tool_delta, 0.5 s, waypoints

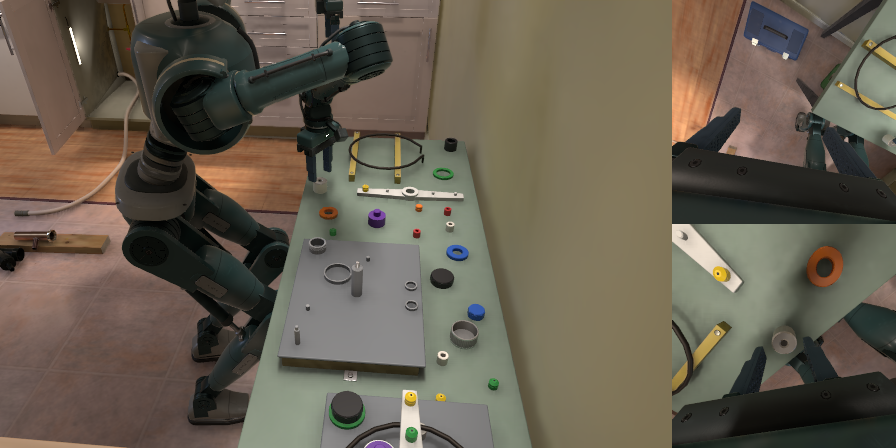R -40 685 1158, 1 100 0, -60 0 -80, 50. L -12 491 1592, 0 100 0, 16 0 -99, 110. Base. Camera 741, 0 59 81, 100 0 0

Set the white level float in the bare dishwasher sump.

R500500530499499501500 L500500500 B500500500
